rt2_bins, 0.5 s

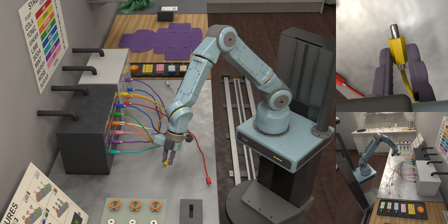R 628 -67 92, 41 12 -91, 28 -96 0, 16. Base. Camera 1356 788 1128, -53 -62 -58, -74 67 -3

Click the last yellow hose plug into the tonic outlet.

0 137 84 149 129 128 54 254 128 128 128
